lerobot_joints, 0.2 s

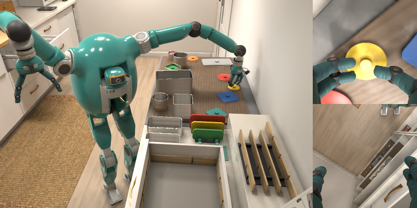R joints 2 146 9 81 -34 93 93, 385 -419 1239, 0 0 -100, 0 100 0, 126, tips 0 -75 146, 12 74 147, -12 74 147. L joints 90 92 -123 53 -47 64 -115, 370 712 892, -1 1 -100, 17 -99 -1, 26, tips 0 22 129, 12 -21 131, -12 -21 131. Torso joints 473. Base. Camera 1334 -501 1731, -70 45 -55, 55 83 -3
{"right_j1.pos": 1.6, "right_j2.pos": 146.4, "right_j3.pos": 8.9, "right_j4.pos": 80.9, "right_j5.pos": -34.4, "right_j6.pos": 93.2, "right_j7.pos": 92.7, "right_grip.pos": 100, "right_thumb_x.pos": 0.0, "right_thumb_y.pos": -74.9, "right_thumb_z.pos": 145.6, "right_index_x.pos": 11.5, "right_index_y.pos": 73.6, "right_index_z.pos": 146.7, "right_middle_x.pos": -11.5, "right_middle_y.pos": 73.6, "right_middle_z.pos": 146.7, "left_j1.pos": 90.1, "left_j2.pos": 92.1, "left_j3.pos": -123.0, "left_j4.pos": 52.8, "left_j5.pos": -47.0, "left_j6.pos": 64.3, "left_j7.pos": -115.1, "left_grip.pos": 20, "left_thumb_x.pos": 0.0, "left_thumb_y.pos": 21.7, "left_thumb_z.pos": 129.0, "left_index_x.pos": 11.5, "left_index_y.pos": -21.3, "left_index_z.pos": 130.8, "left_middle_x.pos": -11.5, "left_middle_y.pos": -20.9, "left_middle_z.pos": 130.5, "t1.pos": 473.1, "forward.pos": 0.0, "left.pos": 0.0, "turn_left.pos": 0.0}

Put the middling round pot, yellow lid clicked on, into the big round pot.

{"right_j1.pos": 1.6, "right_j2.pos": 146.4, "right_j3.pos": 8.9, "right_j4.pos": 80.9, "right_j5.pos": -34.4, "right_j6.pos": 93.2, "right_j7.pos": 92.7, "right_grip.pos": 100, "right_thumb_x.pos": 0.0, "right_thumb_y.pos": -74.9, "right_thumb_z.pos": 145.6, "right_index_x.pos": 11.5, "right_index_y.pos": 73.6, "right_index_z.pos": 146.8, "right_middle_x.pos": -11.5, "right_middle_y.pos": 73.6, "right_middle_z.pos": 146.8, "left_j1.pos": 88.4, "left_j2.pos": 91.4, "left_j3.pos": -122.7, "left_j4.pos": 52.5, "left_j5.pos": -46.1, "left_j6.pos": 63.1, "left_j7.pos": -115.5, "left_grip.pos": 21, "left_thumb_x.pos": 0.0, "left_thumb_y.pos": 21.7, "left_thumb_z.pos": 129.4, "left_index_x.pos": 11.5, "left_index_y.pos": -21.4, "left_index_z.pos": 130.7, "left_middle_x.pos": -11.5, "left_middle_y.pos": -20.9, "left_middle_z.pos": 130.7, "t1.pos": 473.2, "forward.pos": 0.0, "left.pos": 0.0, "turn_left.pos": 0.0}
